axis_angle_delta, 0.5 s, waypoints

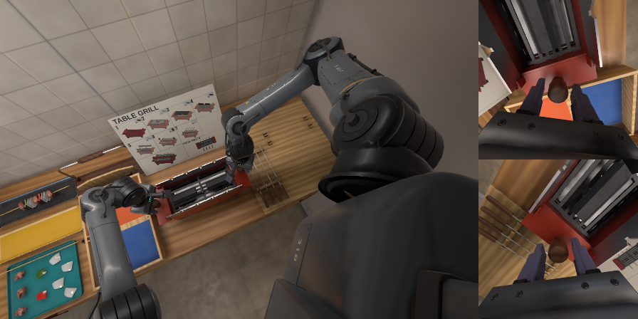R 274 -306 143, 0 0 -100, 99 13 0, 46. L 524 -56 143, 0 0 -100, -29 96 0, 46. Base. Head -69 69. Camera 180 -52 933, 13 -34 -93, -93 -36 0

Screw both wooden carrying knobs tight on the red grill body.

right position: 0.0 0.0 0.0; gripper: 0.6
left position: 0.0 0.0 0.0; rotation: 0.00 -0.04 1.00 2.0; gripper: 0.6
base: 0.0 0.0 0.0
